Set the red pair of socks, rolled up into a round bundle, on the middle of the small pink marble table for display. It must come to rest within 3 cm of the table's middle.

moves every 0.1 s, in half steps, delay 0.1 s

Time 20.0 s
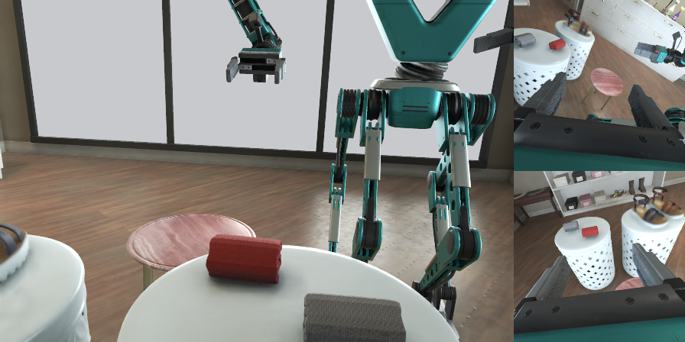C516 R497508459485531406401500516094e472425516 L607493432405529485478477595094e692508499

hold
R501502489
R500508471503500499500
R502514450507500499500
R502520430510500498500
R502526417512500499500
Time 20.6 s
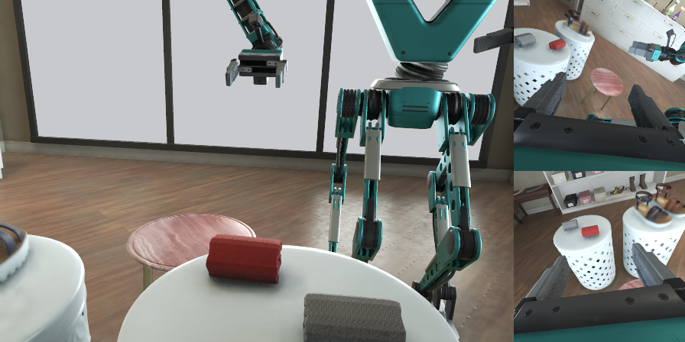C516 R497512447485536408401500516094e472429518 L607493432405529485478477595094e692508499

R505532407514500498500
R505534402516500499500
R506534401517500497500
R506536401517500497500
R505538402517500497500
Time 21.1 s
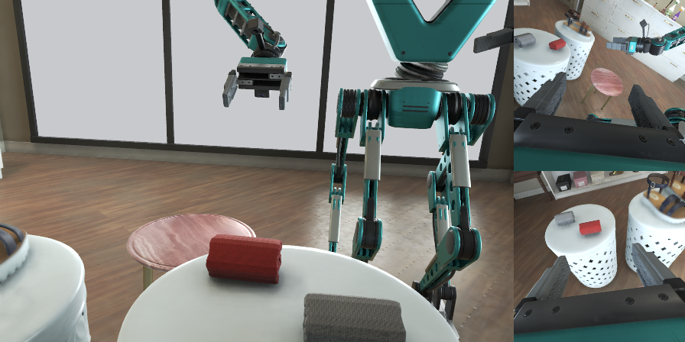C516 R498520422485548414401500517094e473456523 L607493432405529485478477595094e692508499

R507540401517500497500
R509544402517498497500
R506546403517498497500
R506548405517500497500
R505552407519500498500
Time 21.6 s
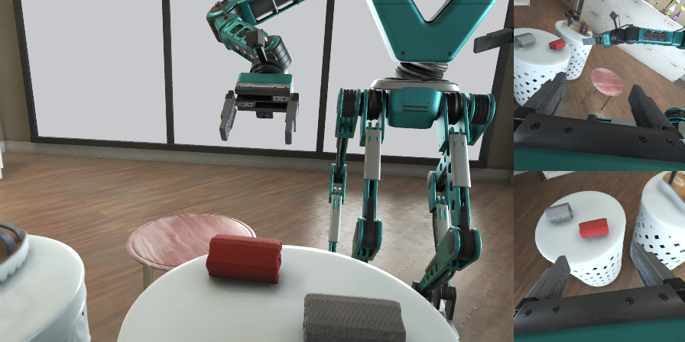C516 R500533392487562423401501517094e481479504 L607493432405529485478477595094e692508499

R501556410518500500500
R500556418513500500500
R500552431512500499500
R496546447509500500500
R494538462506500501500
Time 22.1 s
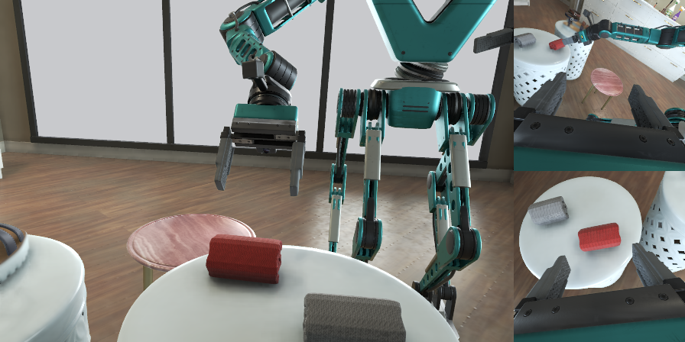C516 R500546373488570430401500516094e492485481 L607493432405529485478477595094e692508499

R495526478
hold
hold
hold
R500502500
hold
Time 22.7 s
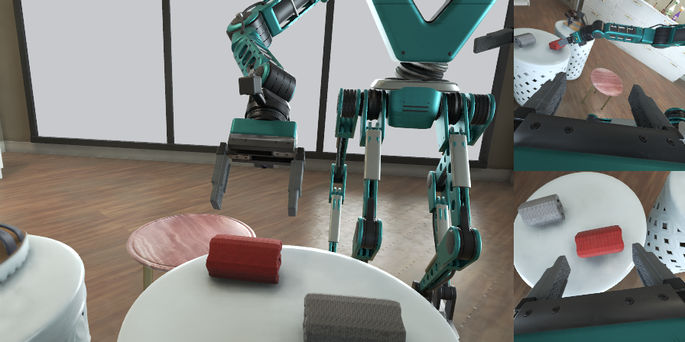C516 R499549371488571430401500516094e494486478 L607493432405529485478477595094e692508499

Re493484492
Re485468486
Re484464483
Re486466482
Re489466481
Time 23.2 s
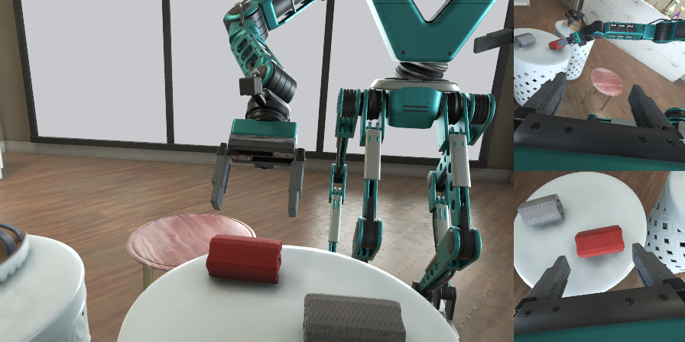C516 R499549371488571430401500517094e491479474 L607493432405529485478477595094e692508499

Re492464480
Re493466481
Re495468482
Re497468479
Re500466478
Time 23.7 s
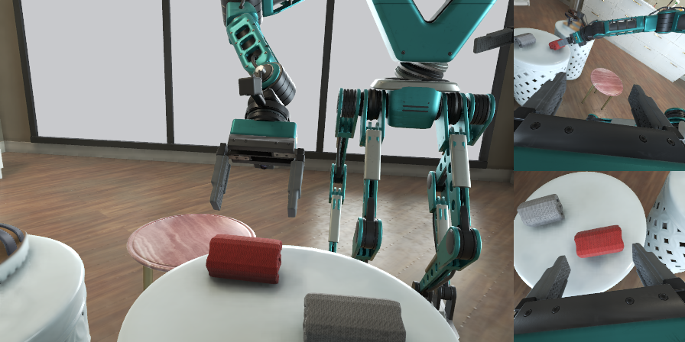C516 R499549371488571430401500516094e490470469 L607493432405529485478477595094e692509499

Re502468477
Re505470476
Re506472478
Re508472479
Re510472478
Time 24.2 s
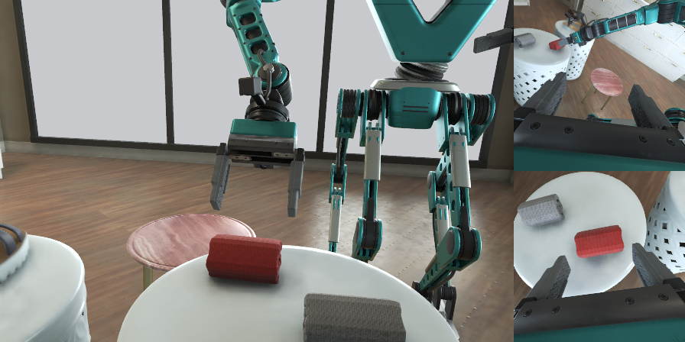C516 R499549371488571430401500516094e491462463 L607493432405529485478477595094e692509499

Re510476478
R500500500e512474479
Re513478477
Re514478480
R499506497e519484478
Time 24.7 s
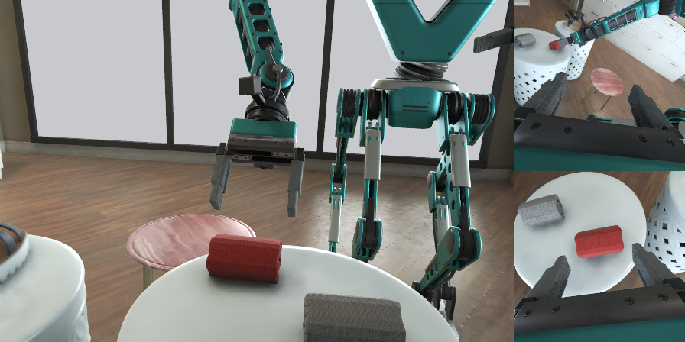C516 R499549371488571430401500516094e494455457 L607493432405529485478477595094e692509499

R498516486498500499500e526504477
R494530471e531534482
R492544461498500499500e541560484
R492546456497500501500
R493542459
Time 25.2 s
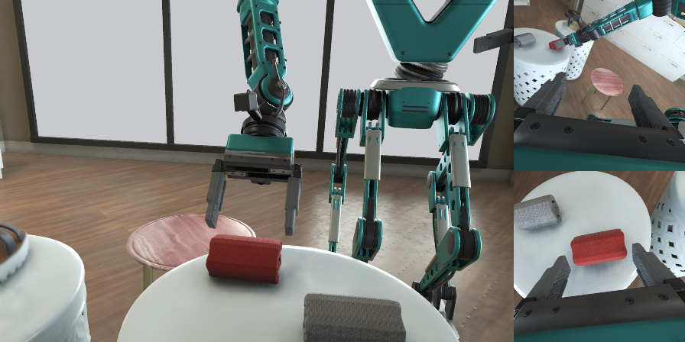C516 R498556364489570429401500516094e505465452 L607493432405529485478477595094e692508499

R494534466
R496524476
R499514484
hold
R501500498
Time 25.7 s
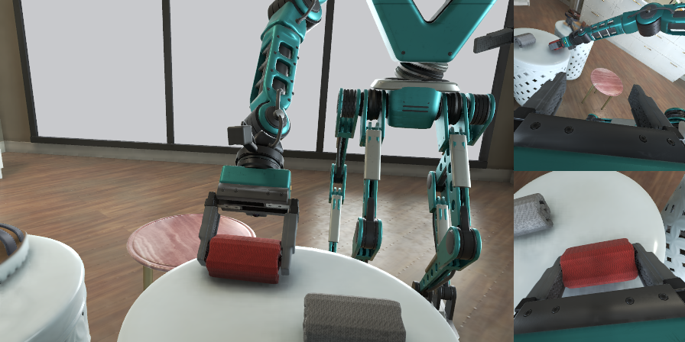C516 R497563357488570429401500516094e519478450 L607493432405529485478477595094e692508499

R500500500
hold
hold
R500500500500500500460
R500500500500500500460
R500500500500500500460
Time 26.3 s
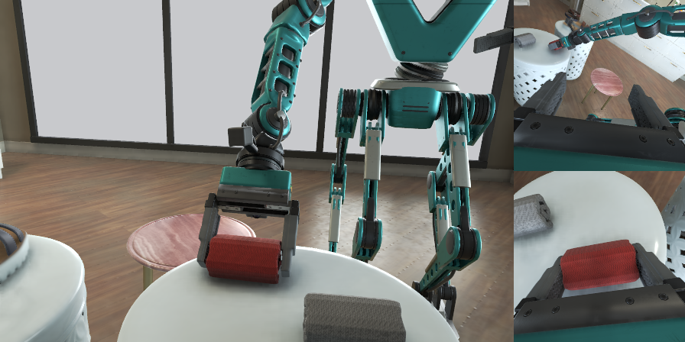C516 R497563357488570429401500516090e519478450 L607493432405529485478477595094e692508499

R500500500500500500490
R500500500500500500490
R500500500500500500490
R500500500500500500490
R500500500500500500490
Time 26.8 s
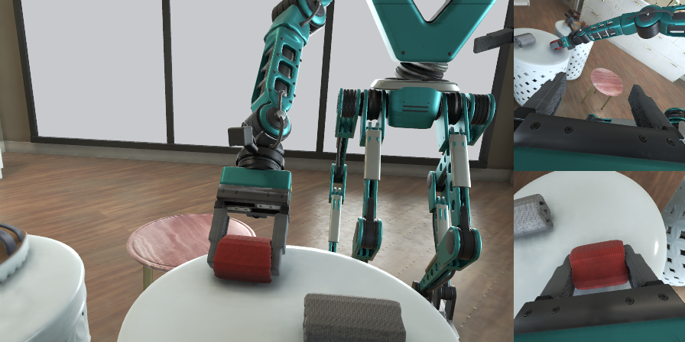C516 R497563356488570429401500516059e519478450 L607493432405529485478477595094e692508499

R500500500500500500494
hold
hold
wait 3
R500502500500500500490
hold
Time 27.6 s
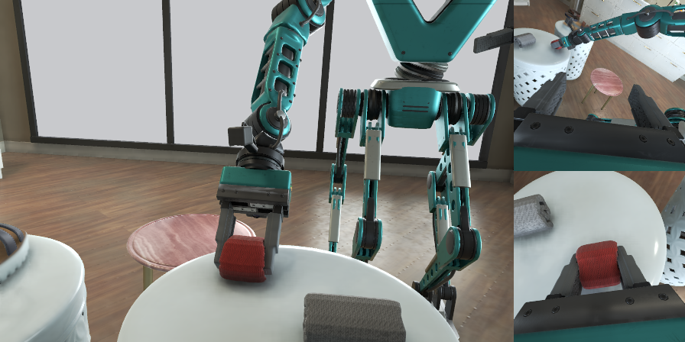C516 R497563356488569429401500516050e519478450 L607493432405529485478477595094e692508499

hold
hold
hold
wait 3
R500488500
R499472502
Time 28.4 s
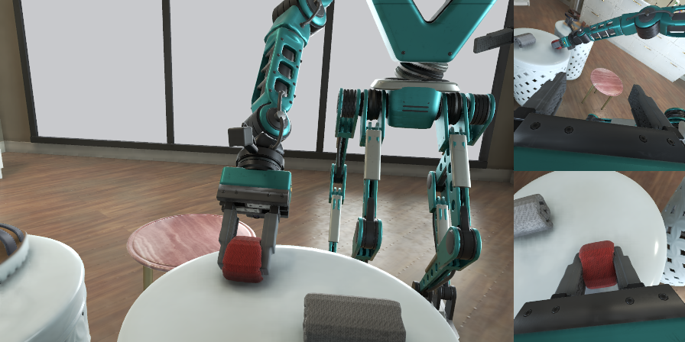C516 R497563357488570429401500516041e517477450 L607493432405529485478477595094e692508499

R493450510
R491440524501502498500
R481440549503508499500e424406519
R473448574505512498500e416420542
R469464592506512496500e415444561
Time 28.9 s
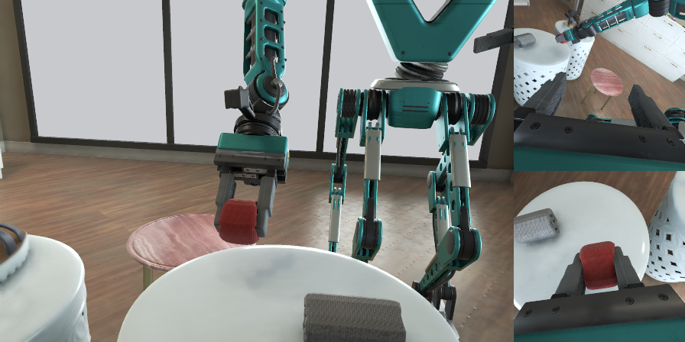C516 R493548367485571431402500522041e498454454 L607493432405528485478477595094e692508499

R469480598509514495500e422468576
R468492600509516495500e431492580
R465500601511516496500e440502589
R465506601512518494500e449510589 Le499496502
R465512601512518494500e459512585
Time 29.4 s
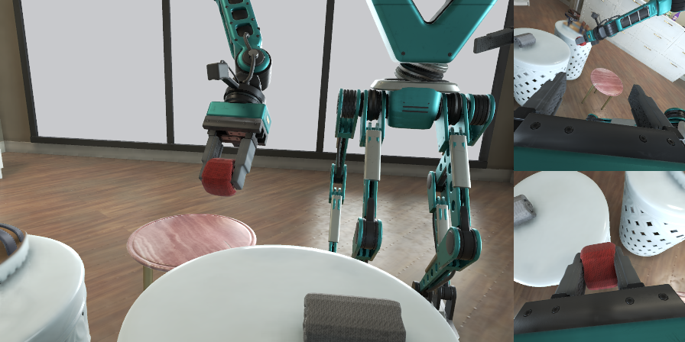C516 R485545391479576439406502535041e479451477 L607493432405529485478477595094e691508499

R467520602512518494500e467512582
R466520599509520495500
R467526597509520495500
R467530597506520496500
R468536595506520496500
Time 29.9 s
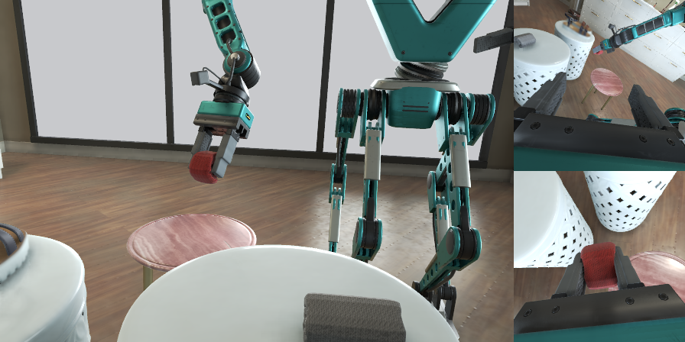C516 R475551419472583451414502551041e473452496 L607493432405529485478477595094e691508499

R469542592505518498500
R469550587503518499500
R471556584503518499500
R474566576503516499500
R476574568502516501500
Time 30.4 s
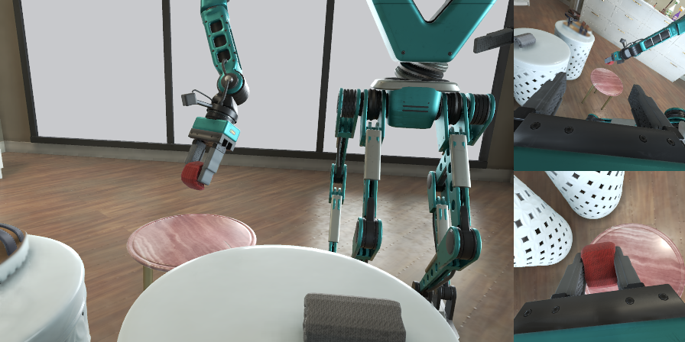C516 R466566446465585460426501567041e472457504 L607493432405529485478477595094e691508499

R480582559502516501500
R483586549502514501500
R490584535502510501500
R494576522500506500500
R497562512e526548479
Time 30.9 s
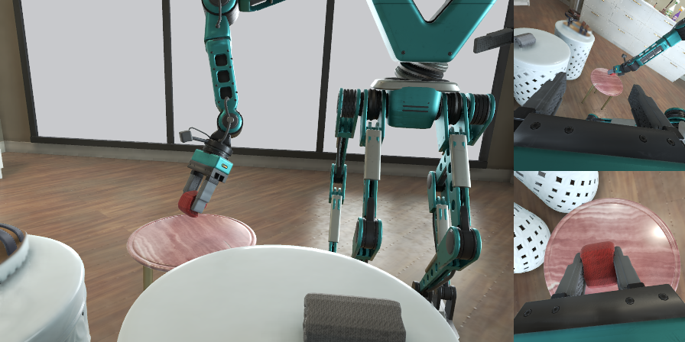C516 R462587457461585465433500574041e478472499 L607493432405529485478477595094e691508499

R498548508
R498534504
R499524502
R500516500
R500512500
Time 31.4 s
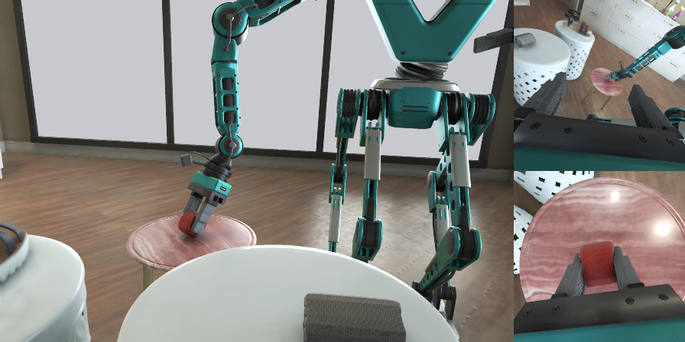C516 R462598458461585465433500575041e483480497 L607493432405529485478477595094e692508499

hold
hold
hold
R500500500500500500540
R500500500500500500540
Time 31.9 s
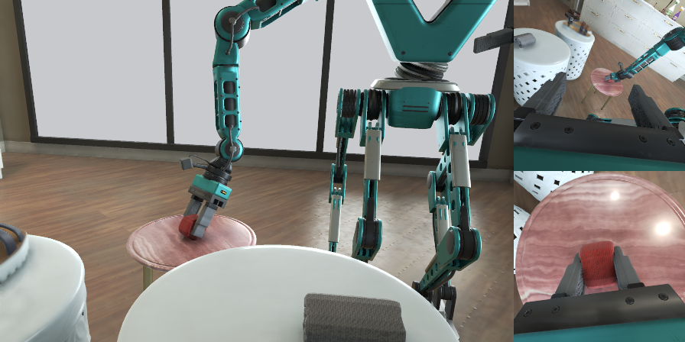C516 R462599458461585465433500575049e483481496 L607493432405529485478477595094e692508499

R500500500500500500540
R500500500500500500540
hold
hold
hold
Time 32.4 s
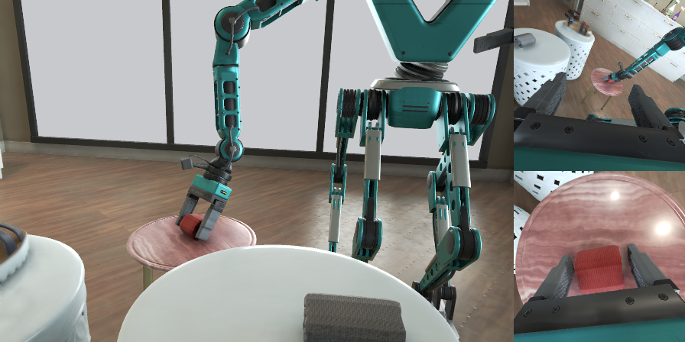C516 R462599458461585465433500575089e483481496 L607493432405529485478477595094e691508499

hold
R503492504
R509478509
R514460513
R519444516
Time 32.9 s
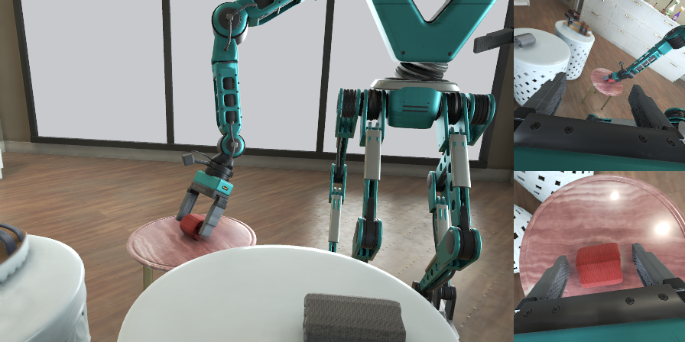C516 R464592461461585465434500575094e480476499 L607493432405529485478477595094e691508499

R519432516
R516426512
R510434507
R505450504
R501468503
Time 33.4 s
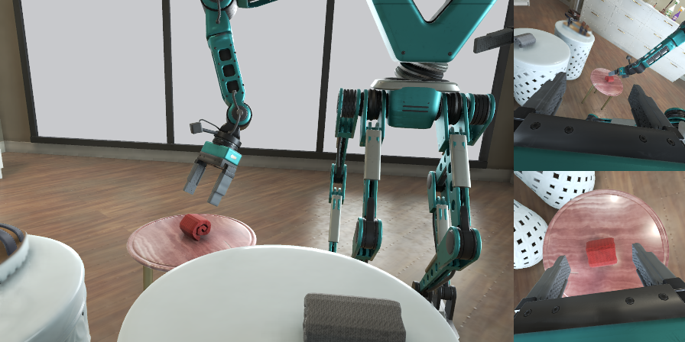C516 R467577463461585465433500575094e474462507 L607493432405529485478477595094e691508499

R500486500
hold
hold
hold
hold
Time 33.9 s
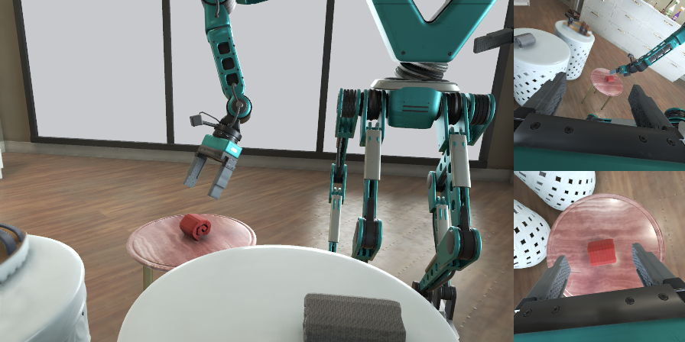C516 R467575463461585465433500575094e473461508 L607493432405529485478477595094e691508499

hold
hold
hold
hold
hold
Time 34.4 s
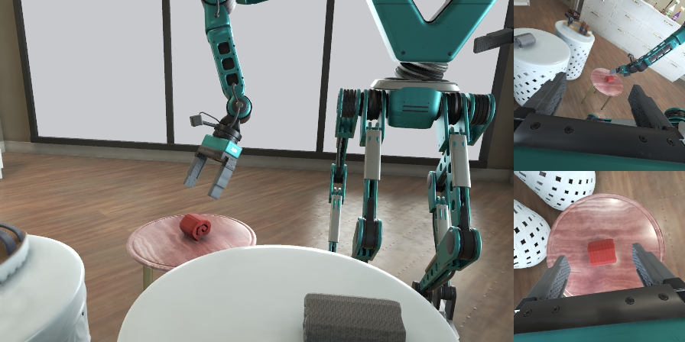C516 R467575463461585465433500575094e473461508 L607493432405529485478477595094e691508499

done
